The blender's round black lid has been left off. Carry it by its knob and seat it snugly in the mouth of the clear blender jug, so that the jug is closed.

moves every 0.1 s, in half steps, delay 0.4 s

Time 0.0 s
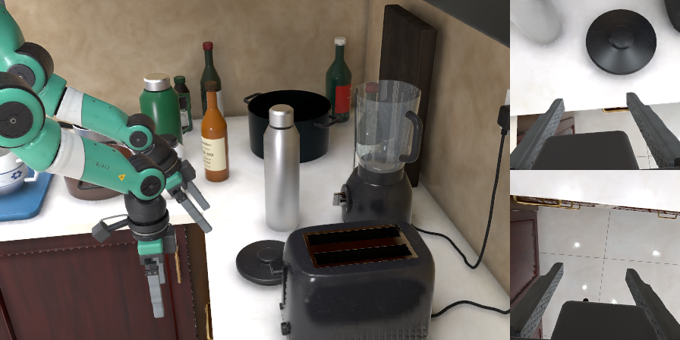C529 R453673448500600500512500401080e417569425 L471673511548588506512500401080e394581501

hold
L500500502502498498500
L498500504507498495500
L497498508515496490500
L496492512525494481500
L496484516528494471500
L493476519527494463500
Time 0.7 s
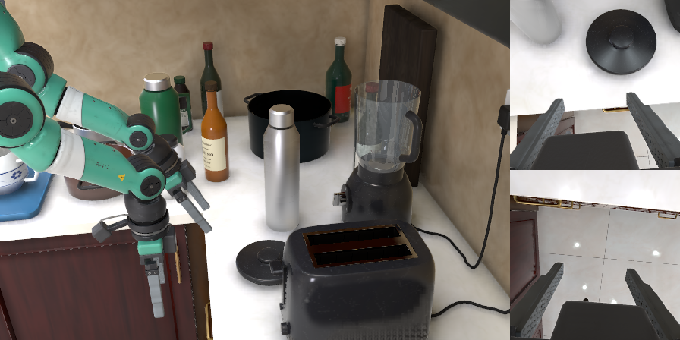C529 R453673448500600500512500401080e417569425 L471673511548588506513500401080e393581501

L491466521522498458500
L487460523518500456500
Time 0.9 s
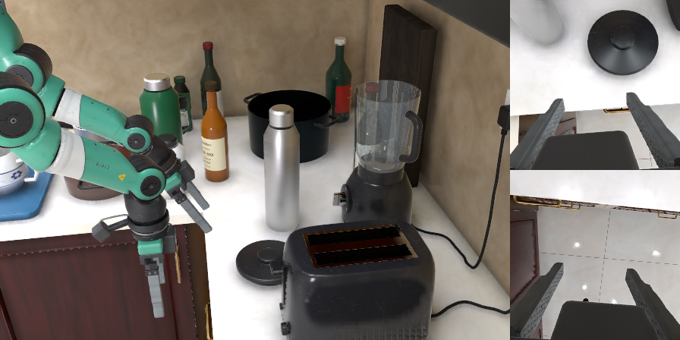C529 R453673448500600500512500401080e417569425 L470673511550586510514504401080e391582500

L479456523512502457500
L473454525505504458500
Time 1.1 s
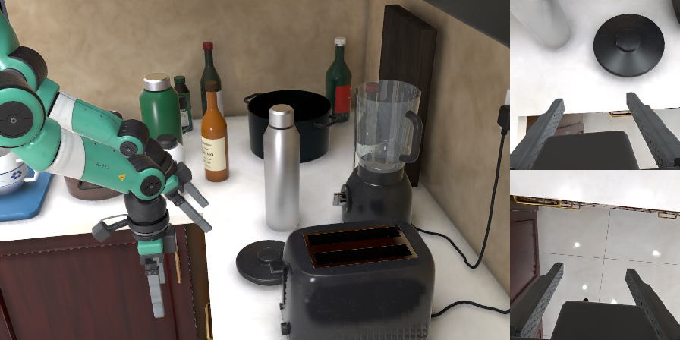C529 R453673448500600500512500401080e417569425 L470672513555581518516510402080e387583498

L464452526499508464500
L458452527494510469500
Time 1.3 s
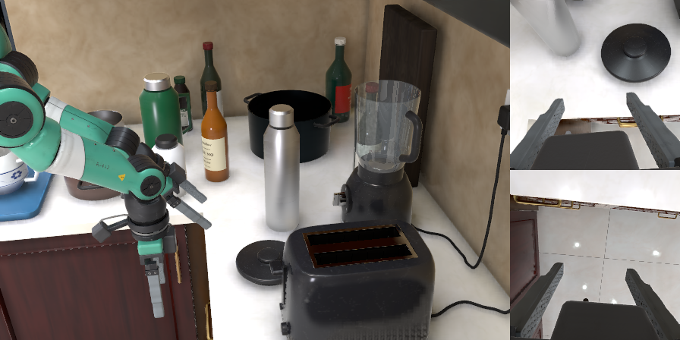C529 R453673448500600500512500401080e417569425 L470669514564574523518514403080e382585498

L460450525493510475500
L465456520492508481500
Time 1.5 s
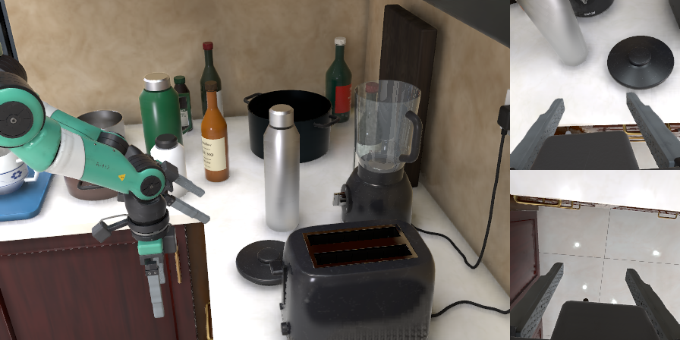C529 R453673448500600500512500401080e417569425 L468666516572565525520515403080e376586498

L470464516493506489500
L474472515493506495500
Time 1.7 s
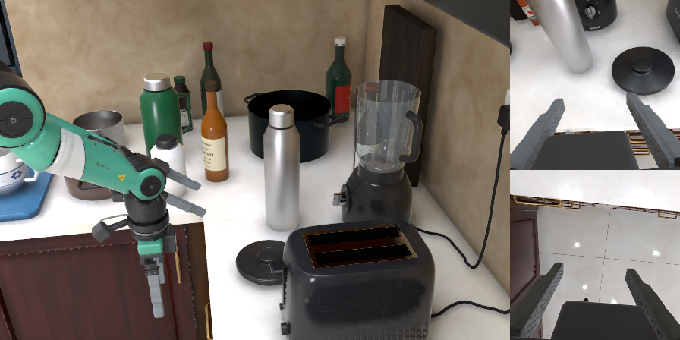C529 R453673448500600500512500401080e417569425 L466663518578558523519513403080e370587498

L474472515492508501500
L467466518489510507500
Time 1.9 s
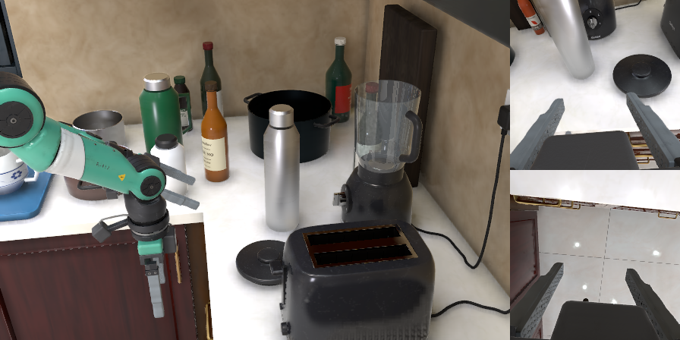C529 R453673448500600500512500401080e417569425 L462659520582553520517510402080e365587498

L461464519488512513500
L461468519488510517500
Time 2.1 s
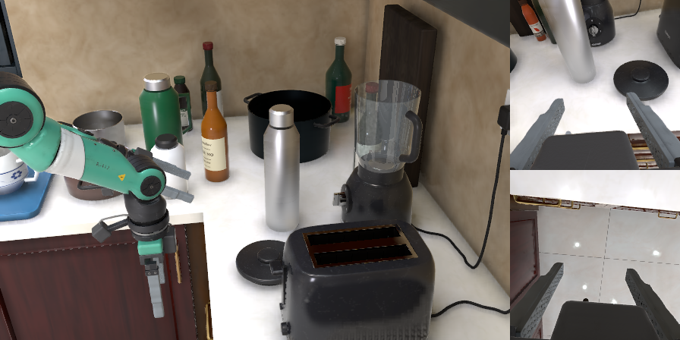C529 R453673448500600500512500401080e417569425 L460657521585550518516508402080e362587497

L467478518492508517500
L478488513
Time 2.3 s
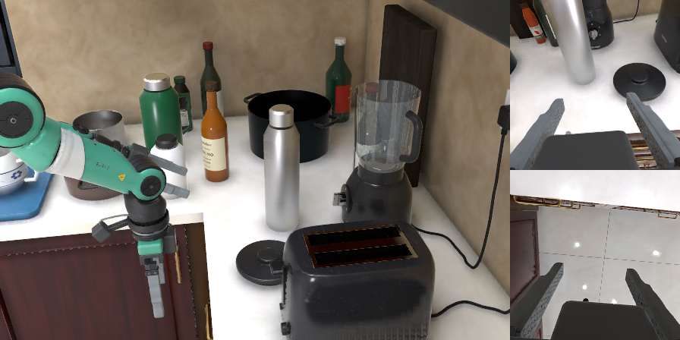C529 R453673448500600500512500401080e417569425 L459654522585550514514505401080e359587496

hold
hold
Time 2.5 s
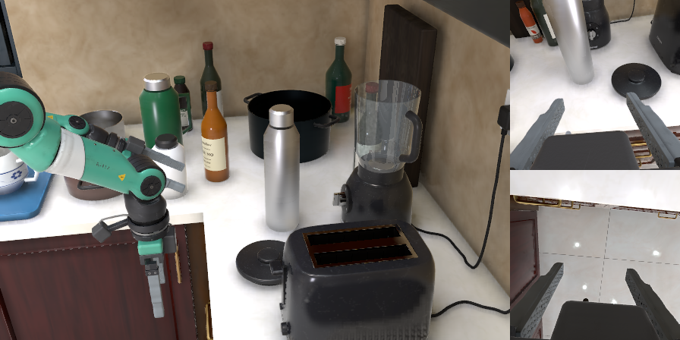C529 R453673448500600500512500401080e417569425 L456651524584553510510502401080e357587494

hold
hold
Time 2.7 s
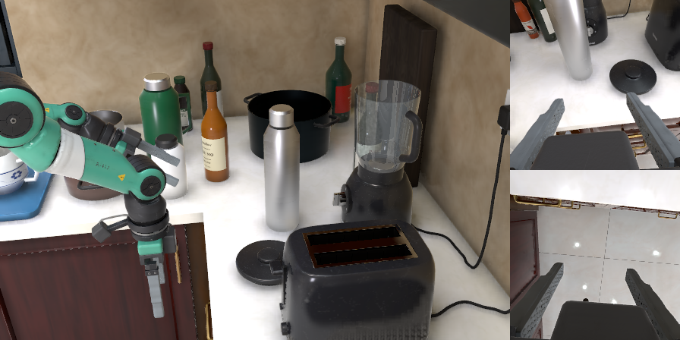C529 R453673448500600500512500401080e417569425 L453650525582557507508500400080e356587493

hold
B500502495
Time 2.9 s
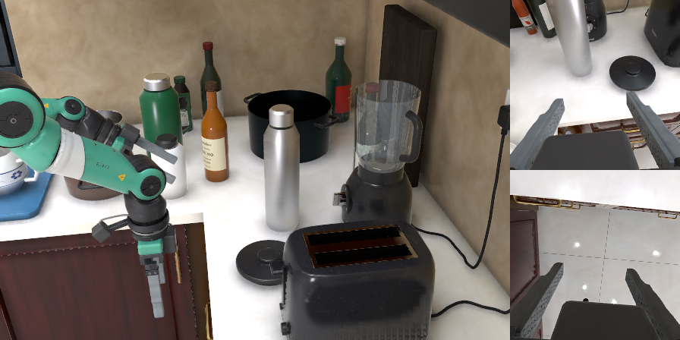C529 R453673448500600500512500401080e417569425 L452649525581559506508500400080e356587492

B501506484
B502511469
B503517454
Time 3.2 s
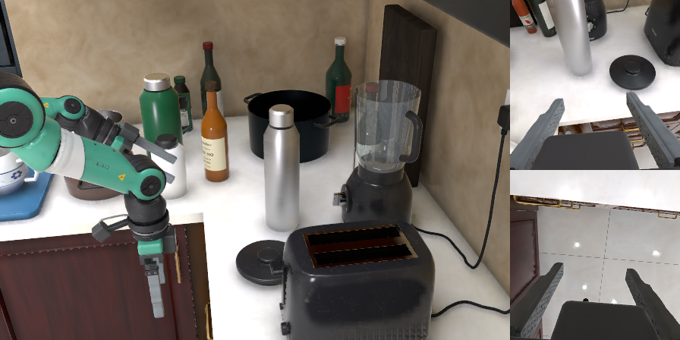C529 R453673448500600500512500401080e417569425 L452649526581559506507500400080e356587492

B503522441
B504525431
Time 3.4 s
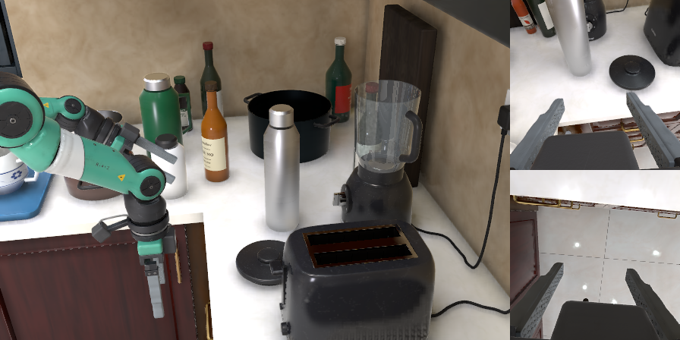C529 R453673447500600500511500401080e416569425 L453649525581559505506500400080e356587493

B505527424
B506529421
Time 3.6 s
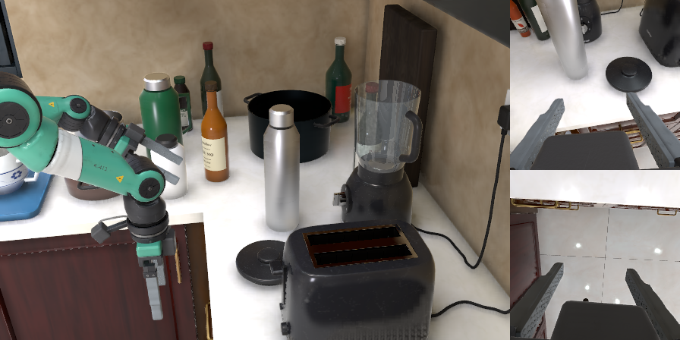C529 R453673445500600500505500400080e415569425 L458649523581559500500500400080e359587497

B505529421
B505528424
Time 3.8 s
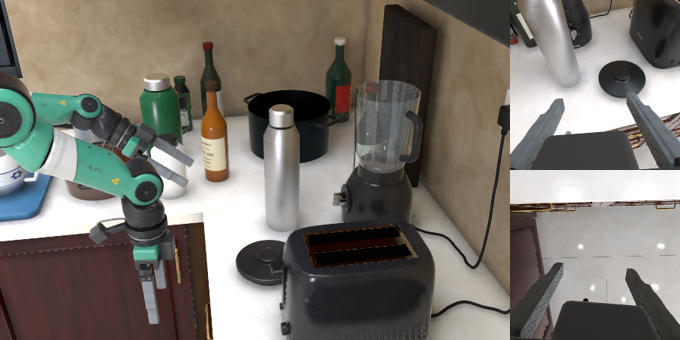C529 R453673443500600500496500400080e413569426 L465649520581559493491500400080e364587503

B505525430
B504522439
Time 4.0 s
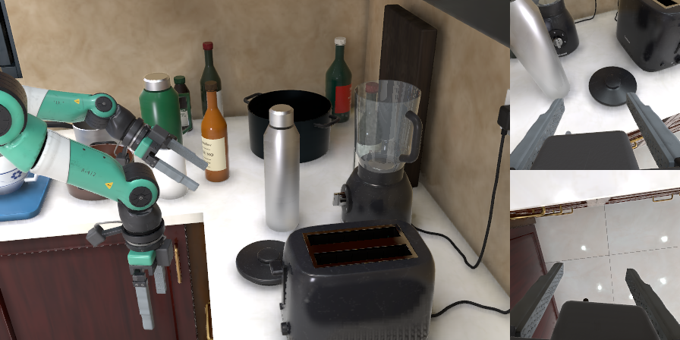C529 R452673439500600500485500401080e410569427 L472649514579559484480500402080e370587509

B503518451
B502513465
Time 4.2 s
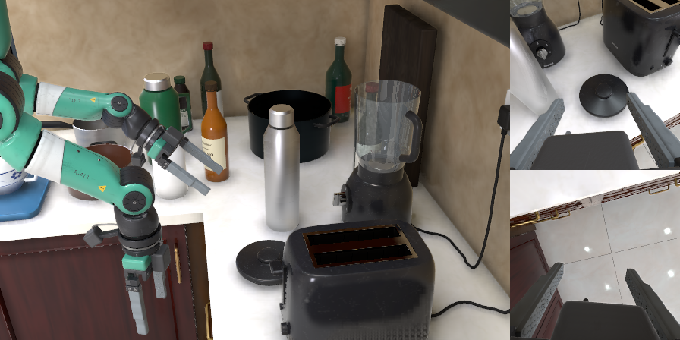C529 R451673436500600500474500403080e408569428 L479649509577559476470500405080e377587514

B501507480
hold
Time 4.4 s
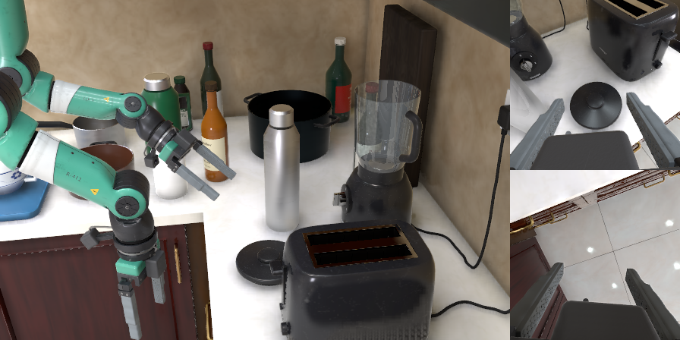C529 R450673434500600500465500406080e406569430 L485649503575559469461500408080e383587518

hold
hold
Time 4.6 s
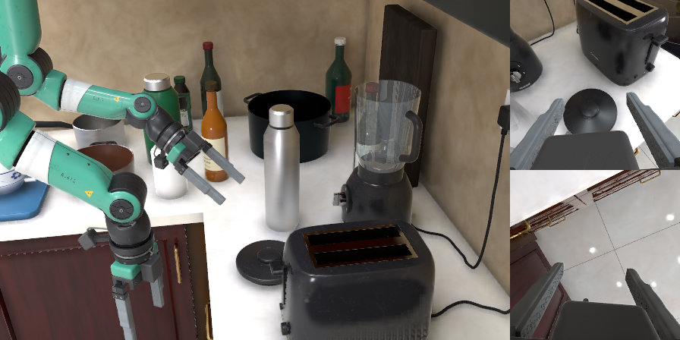C529 R449673432500600500460500408080e406569431 L488649500573559465456500410080e387587520

hold
hold
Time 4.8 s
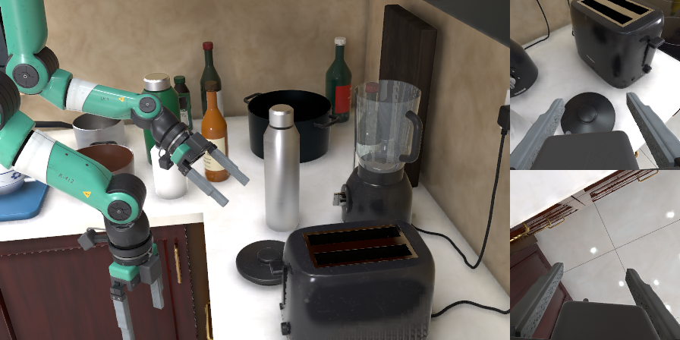C529 R449673432500600500459500409080e405569431 L488649499572559463455500411080e388587520

R500504500e500504500 L500504500
R500514500e500514500 L500514500e500514500
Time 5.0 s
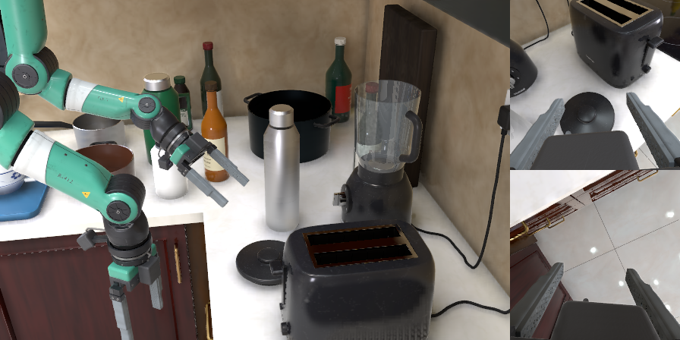C529 R449673432500600500459500409080e405569431 L488649499572559464455500411080e388587520

R500530500e500530500 L500530500e500530500
R500548500e510536499 L500546500e502546500
R500564500e518540500 L500564500e504556501
R502574500e516548500 L500574500e506562501
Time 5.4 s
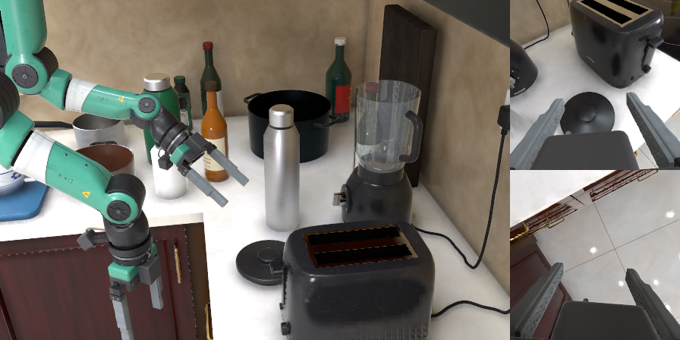C529 R449674432500600500459500409080e405570431 L488649499572559464455500411080e388587520

R502572500e510556501 L500572500e504564501
R502572500e504562501 L500570500e502566500
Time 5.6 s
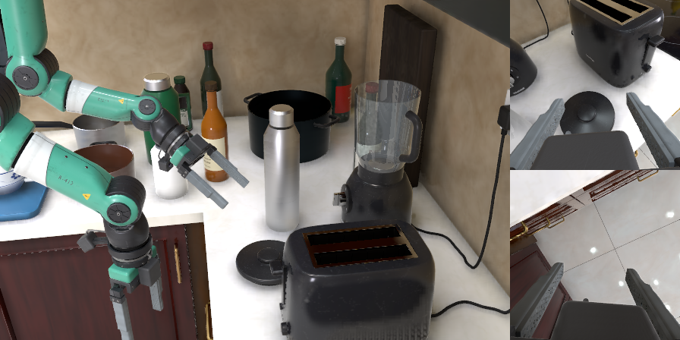C529 R449676432500600500459500409080e405572431 L488652499572559464455500411080e388590520

R502570500e500564500 L500566500e500564500
R502570500e500566500 L500568500e502566500
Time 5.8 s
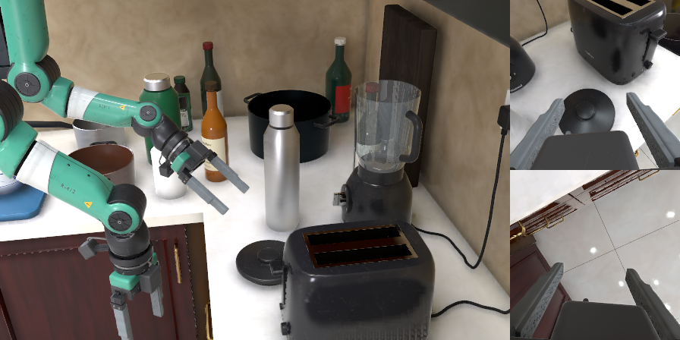C529 R448681432500600500459500409080e407575431 L488656499572559464455500411080e389594520

R502570500e498566500 L500568500e502566500
R502568500e498566500 L500568500e500566500
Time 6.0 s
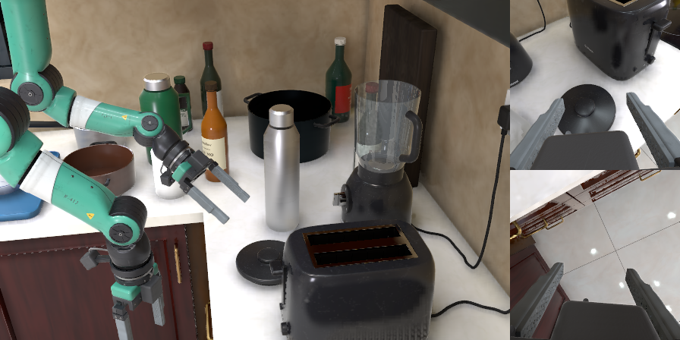C529 R448686432501600500459500409080e407580431 L488662499572559464455500411080e389599520

R502564500e500566500 L500562500e498564500
R502554500e482580500 L500552500e494564499
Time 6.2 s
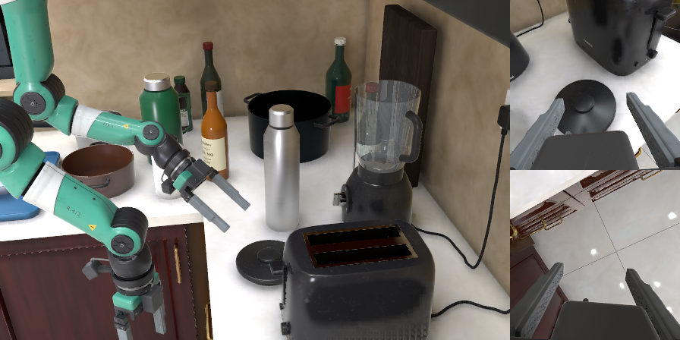C529 R448691432501600500459501409080e408585431 L488667499572559464455500411080e389604520

R502538500e482564500 L500536500e494548499
Re484542500
